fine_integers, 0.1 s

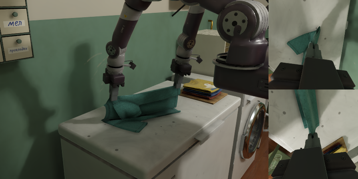R 443 -147 144, 19 -7 -98, 91 -36 21, 4. L 567 167 141, 18 -8 -98, 91 -37 20, 4. Base. Camera -166 886 538, 61 -72 -33, -76 -65 0
44289,-14695,14359,24545,16657,1773,426,56697,16652,14131,24643,16566,1648,437,0,0,0

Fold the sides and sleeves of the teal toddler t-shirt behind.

43313,-14433,13901,24464,16586,1863,619,55902,17019,13745,24541,16503,1768,651,10,-9,1
